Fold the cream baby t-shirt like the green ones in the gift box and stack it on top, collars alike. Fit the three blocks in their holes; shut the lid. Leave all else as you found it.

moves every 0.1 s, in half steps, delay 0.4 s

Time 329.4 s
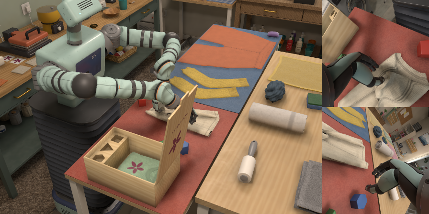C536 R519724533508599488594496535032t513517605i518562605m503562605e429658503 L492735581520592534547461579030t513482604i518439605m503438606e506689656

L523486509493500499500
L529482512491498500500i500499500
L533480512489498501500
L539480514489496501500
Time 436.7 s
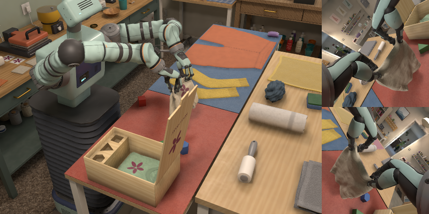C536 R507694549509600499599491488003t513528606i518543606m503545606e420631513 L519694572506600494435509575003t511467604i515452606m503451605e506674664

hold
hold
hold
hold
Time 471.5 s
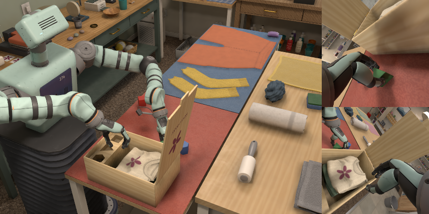C536 R457697470505600499600495494030t512518604i518560605m503561605e364639443 L496743521503600496457504590030t513484604i518443605m503440605e478703618

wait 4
L498486501
L499476503
L497470504
L497466504
L497464504
L497464504
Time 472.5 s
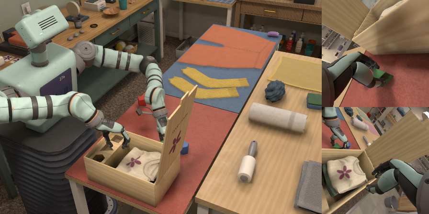C536 R457697470505600499600495494030t512518604i518560605m503561605e364639443 L496741521503600496457504590029t513484604i518443605m503440605e478701618

L496460502
L496458502
L492454502500498500500
L489452501500494500500
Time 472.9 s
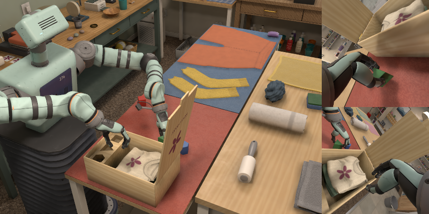C536 R457697470505600499600495494030t512518604i518560605m503561605e364639443 L496734522503600496457504590029t513484604i518443605m503440605e479697618

L487448500500492500500
L479446499500490500500
L474446498500490500500
L469448496500490500500
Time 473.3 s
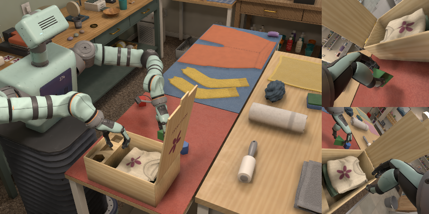C536 R457697470505600499600495494030t512518604i518560605m503561605e364639443 L495725522503600496456505590029t513484604i518443605m503440605e480692618

L468458494500488500500
L465468493500488500500
L460476489500486500500
L457484486500484500500
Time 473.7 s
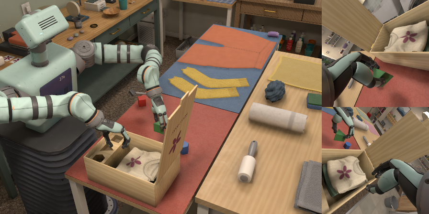C536 R457697470505600499600495494030t512518604i518560605m503561605e364639443 L491714521503600496449505586029t513484604i518443605m503440605e481684616

L451486480500484500500
L447488476501482502500t500493499m501504499
L444490475501482502500t501492499i499504499
L443490473498482501500
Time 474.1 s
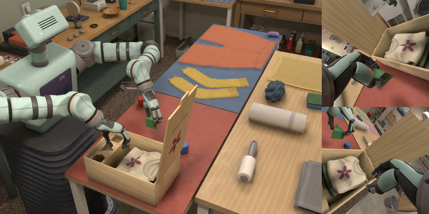C536 R457697470505600499600495494030t512518604i518560605m503561605e364639443 L483709519503600497440505580029t513484604i518443605m503440605e481678611

L443490473498484501500
L444492475500484500500
L446494479500484500500t500492499e483476441
L448496478500484500500
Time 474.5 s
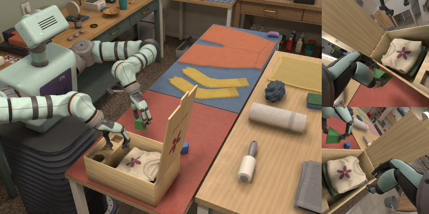C536 R457697470505600499600495494030t512518604i518560605m503561605e364639443 L472707514503600497430504572029t513484604i518443605m503440605e480672600

L446500479500486500500
L444500479500488500500
L446502479500488500500
L450504481498490501500
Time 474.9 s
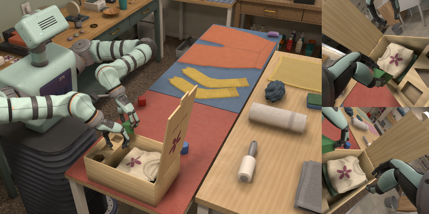C536 R457697470505600499600495494030t512518604i518560605m503561605e364639443 L460706508504600498422504562029t513484604i518443605m503440605e477665587

L459504485498490501500
L468506490500490500500
L477508494500492500500t500493499
L483508498500494500500t500494499i500503499m500503499
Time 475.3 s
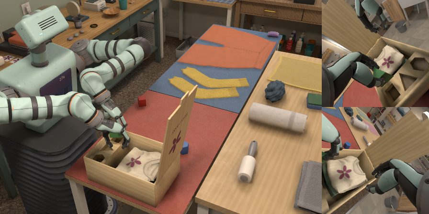C536 R457697470505600499600495494030t512518604i518560605m503561605e364639443 L448707502504600498416505554029t513484604i518443605m503440605e470659575

L491514500500496500500
L494520501e503524492
L496524502
L497524504
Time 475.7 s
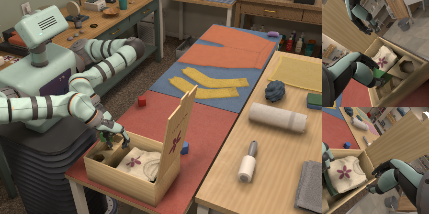C536 R457697470505600499600495494030t512518604i518560605m503561605e364639443 L442709500504600498413504549029t513484604i518443605m503440605e466656569

L497514504
hold
hold
hold
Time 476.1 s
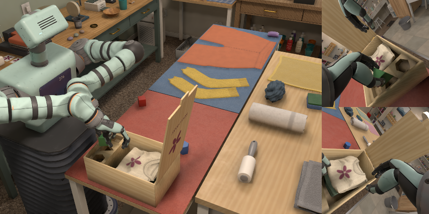C536 R457697470505600499600495494030t512518604i518560605m503561605e364639443 L441715499504600499412504547029t513484604i518443605m503440605e466660568

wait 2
L502496504
hold
L500498504
hold
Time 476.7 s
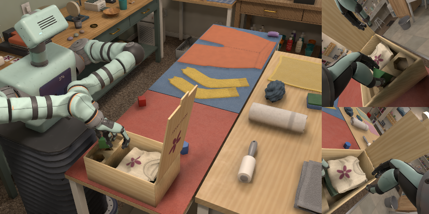C536 R457697470505600499600495494030t512518604i518560605m503561605e364639443 L441716499504600498412504548029t513484604i518443605m503440605e466661568

hold
hold
hold
hold
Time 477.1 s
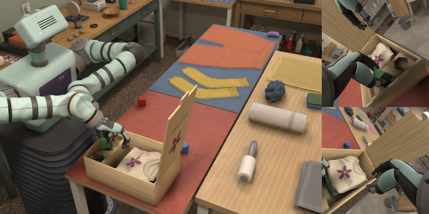C536 R457697470505600499600495494030t512518604i518560605m503561605e364639443 L441716500504600498412504547029t513484604i518443605m503440605e466661568

L499498503
L499502503
L499504503
L499504503
L499506503
L496508502
L496506502
L499506503
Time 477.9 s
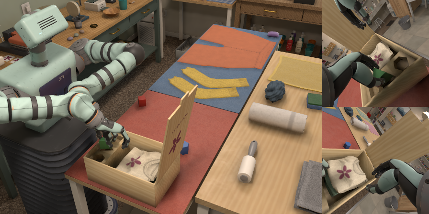C536 R457697470505600499600495494030t512518604i518560605m503561605e364639443 L441717500504600499412504547029t513484604i518443605m503440605e466662568

L499504503
L499502503
L499500503
hold
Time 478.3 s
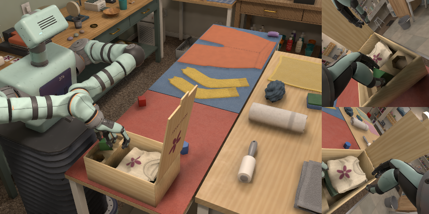C536 R457697470505600499600495494030t512518604i518560605m503561605e364639443 L441719499504600498412504547029t513484604i518443605m503440605e466663567

hold
Lt500501500i500498500m500497500
Lt500501500i499497500
Lt500499500
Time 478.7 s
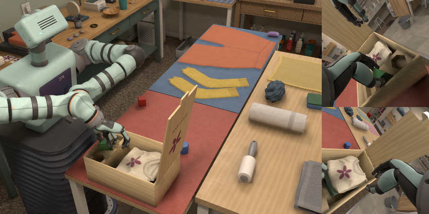C536 R457697470505600499600495494030t512518604i518560605m503561605e364639443 L441720499504600498412504547029t513484604i518443605m503440605e466664567

Lt500499500i499497500m501497500
Li499497500
Li499497500m501497500
Li500497500m500497500
Li501497500
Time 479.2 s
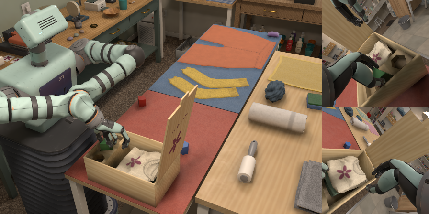C536 R457697470505600499600495494030t512518604i518560605m503561605e364639443 L441720499504600498412504547033t513484604i517440605m503437605e466664567

Li502497500m499497500
Li501496500m499497500
Li500496500m500497500
Li500496500
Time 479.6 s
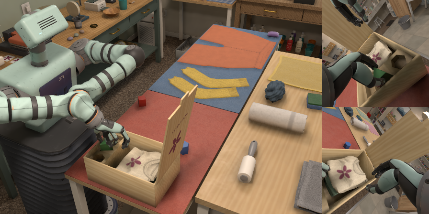C536 R457697470505600499600495494030t512518604i518560605m503561605e364639443 L441720499504600498412504547036t513484604i517436605m503433605e466664567

hold
L500490504m500499500
L502482504i500499500
L502474504
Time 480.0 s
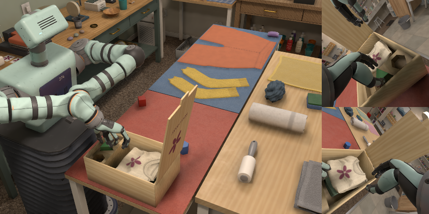C536 R457697470505600499600495494030t512518604i518560605m503561605e364639443 L441720499504600498412504547040t513483604i518432605m503430605e466663567

L502470504
L500472504
L500478504
L499486503
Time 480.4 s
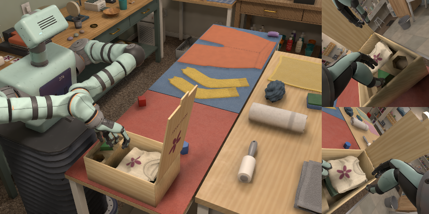C536 R457697470505600499600495494030t512518604i518560605m503561605e364639443 L441717500504600498412504547041t513483604i518430605m503429605e466661568

hold
hold
hold
R504498507t500494500i500507500m500506500 L508492516500504500500t500510500i500497500m500498500
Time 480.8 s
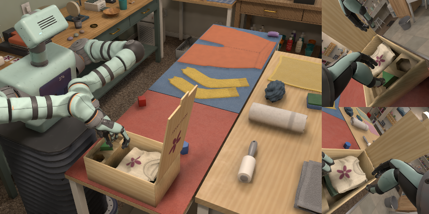C536 R457697470505600499600495494030t512518604i518560605m503561605e364639443 L442713500504600498412504548041t513483604i518430605m503429605e466658569

R510498511t500488500i500512500m500511500 L517484529500506500500t500513500i500495500m500496500
R516498514t500487500i500513500m500513500 L525480539500508500500e531512547
R518498518 L527480543500510500500t500506500e531514551
R520500517502500499500 L527482543500512500500
R520500517 L528480544500512500500
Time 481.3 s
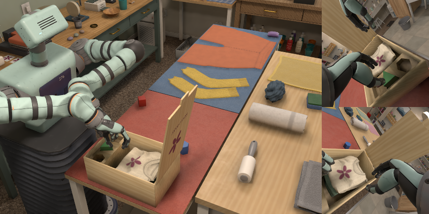C536 R457697470505600499600495494035t512516604i518563605m503564605e366639443 L443712501504600499413504549046t513487605i518429605m503428605e468658572

R522502520500502500500 L527484547500514500500
R525502523 L526488550500514500500
R528502528500502500500 L528494553500514500500
R531504533 L527498551498514501500
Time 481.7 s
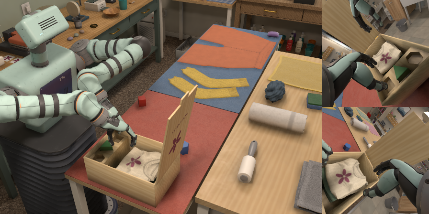C536 R462697473505600500600495494057t512505604i518574605m503574605e370639445 L449709510504600498417504556057t512496605i518425605m503426605e475660585

R533506537500504500500 L525498552497514504500
R535506541 L525500552497514504500e509540579
R536508544499504498500 L525502552499514503500
R537510546 L526502554499514503500
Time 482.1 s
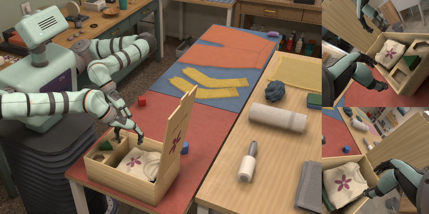C536 R468698478505600500600495493057t512504604i518574605m503575605e379638448 L455707521504600497424505565058t512496605i518425605m503425605e479665601

R540512547501504497500 L524502555496516502500
R540514547502504499500e556504543 L522504556496516502500
R540514547500504500500 L525504557499516503500
R539514545499504498500 L523504558499516503500
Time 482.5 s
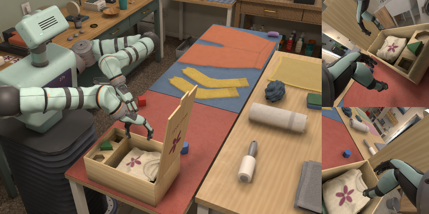C536 R476701487505600500599495490057t512504604i518574605m503575605e390638455 L461708532501600495431504573058t512496605i518425605m503425605e480672619

R539518541499504498500 L522508560497516504500
R540518538500504500500 L521510561498518505500
R542518537502504499500 L516512566498518505500
R542518537501504497500 L513514568498516505500
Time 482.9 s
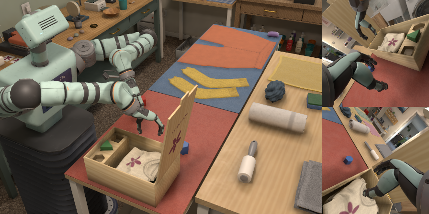C536 R486704497505600500599495487057t512504604i518574605m503575605e401639464 L467709544498600493441505580058t512496605i518425605m503425605e475675640

R539520536499504498500 L509516570498516505500
R537522533499504498500 L506518569498516505500
R533522528 L504520568498516505500
R531524525501504497500 L502520564498516505500
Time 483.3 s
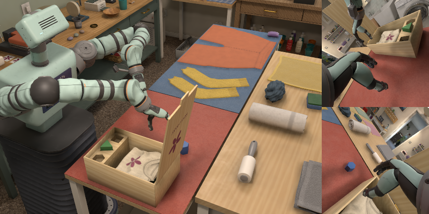C536 R496709506504600500599496484057t512504604i518574605m503575605e411644473 L471712559493599491452504587058t513496605i518425605m503425605e463673659

R526524520 L500522561498514505500
R523524518500502500500 L501522558498514505500
R521526514500502500500 L498522557499512503500
R518528513 L496522556499510503500
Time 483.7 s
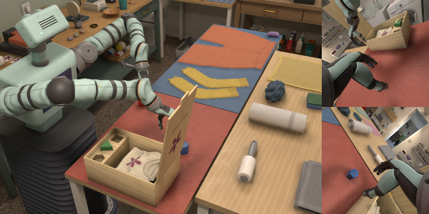C536 R504715513505600499598495482057t512504604i518574605m503575605e418651482 L473717574488599490462504592058t513496605i518425605m503425605e448662670

R515526512 L492524554500510504500
R514526509 L490526550500510504500
R511526508 L488524547499508503500
R510526506500502500500 L487522545501508502500
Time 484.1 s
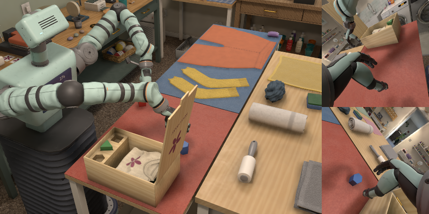C536 R510721517504600500598496480057t512504604i518574605m503575605e422658488 L473722587484598490470505595058t513496605i518425605m503425605e439652671

R507524505 L487522540501508502500
R505522504e508522520 L488522538501506502500
R504520503 L488518533501506502500
R504516503 L489516526501506502500
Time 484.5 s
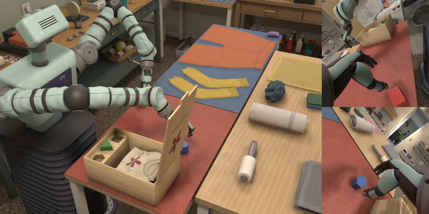C536 R514728519504600499598496479057t512504604i518574605m503575605e425664492 L472728598480597490476505597058t513496605i518425605m503425605e435649672

R500508500 L492508515501502502500
hold
hold
hold
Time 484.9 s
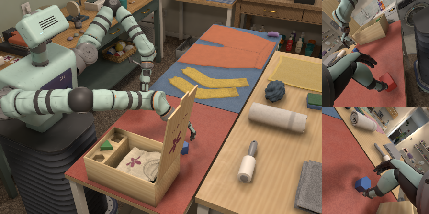C536 R515733521504600499598496479057t512504604i518574605m503575605e426669495 L469733606478597491480505598058t513496605i518425605m503425605e433650673

hold
hold
R496496497 L496496497
hold
